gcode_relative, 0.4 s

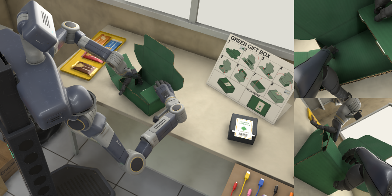R 560 -95 89, 46 54 -71, -7 81 58, 68, tips 15 6 125, 21 89 125, 4 88 125, -12 88 122, -28 90 109. L 481 66 31, -19 -17 -97, -94 -25 23, 96, tips 15 37 106, 21 -129 107, 4 -131 108, -16 -131 104, -31 -125 83. Base. Camera -227 -1014 1263, 43 56 -71, 81 -59 2

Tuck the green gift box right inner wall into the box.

T1 G91 G1 X-0.9 Y3.7 Z0.7 A-1.8 B-0.1 C0.0 S67.4
T1 M100 (index) 0.6 -2.1 0.8
T2 M100 (middle) 0.0 0.5 1.0
T2 M100 (ring) 0.0 0.9 1.7
